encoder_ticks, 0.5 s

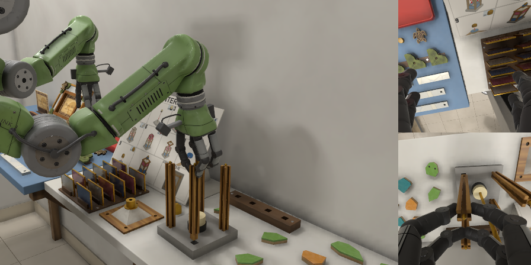R joints -1 -26 68 81 119 151 19, 466 -182 211, 17 3 -98, -18 98 0, 10, tips 18 -13 145, 18 13 145, -18 5 141, -18 -5 141. L joints 36 -38 93 62 70 -160 124, 360 401 223, 0 0 -100, 0 -100 0, 126, tips 18 74 147, 18 -74 147, -18 -74 147, -18 74 147. Torso joints 833. Base. Camera 60 -925 561, 45 84 -30, 88 -47 1
2035,1757,2824,2973,3402,3766,2265,10,18,-13,145,18,13,145,-18,5,141,-18,-5,141,2459,1621,3101,2752,2847,231,3460,126,18,74,147,18,-74,147,-18,-74,147,-18,74,147,833,0,0,2048

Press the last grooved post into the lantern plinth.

2036,1751,2820,2971,3425,3739,2286,0,18,16,128,18,-27,118,-18,-26,120,-18,26,120,2459,1623,3100,2754,2856,222,3469,126,18,74,147,18,-74,147,-18,-74,147,-18,74,147,832,0,0,2048
